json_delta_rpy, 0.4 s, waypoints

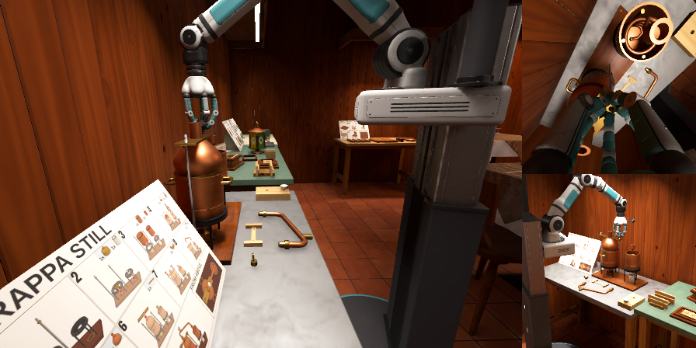R 643 161 377, 0 0 -100, -100 -1 0, 15, tips 0 -9 146, 11 -4 147, 11 15 147, -11 15 146, -11 -4 147. Base. Camera 189 844 425, 33 -91 -26, -94 -34 -2

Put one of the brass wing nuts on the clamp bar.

{"arm": {"position": {"x": 0.0, "y": 0.0, "z": -8.3}, "grip": 0.00, "thumb": {"thumb_x": -1.0, "thumb_y": 10.3, "thumb_z": -6.1}, "index": {"index_x": -18.9, "index_y": 4.5, "index_z": -12.0}, "middle": {"middle_x": -17.8, "middle_y": -14.9, "middle_z": -13.8}, "ring": {"ring_x": 17.1, "ring_y": -12.9, "ring_z": -12.7}, "little": {"little_x": 17.2, "little_y": 4.1, "little_z": -10.2}}, "base": {"forward": 0.0, "left": 0.2, "turn_left": 0.0}}
